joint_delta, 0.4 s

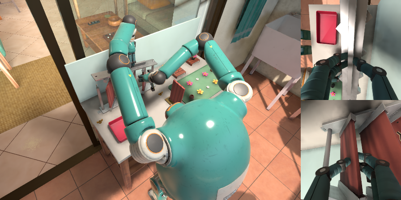R joints 113 42 -102 117 44 -81 30, 540 -63 972, 77 -10 -63, 14 99 1, 6, tips 0 -8 142, 12 19 146, -12 11 145. L joints 126 23 -100 42 -58 101 45, 557 39 1099, -9 14 -99, 99 8 -8, 6, tips 0 11 145, 12 -12 146, -12 -12 147. Torso joints 465. Base. Camera -167 390 1746, 52 -38 -77, -54 -84 5

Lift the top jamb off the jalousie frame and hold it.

R483502487495486514497494t500527483i500473488m500477488 L513446490411488551469494t500468479i500525487m500527485 T499 B500500500
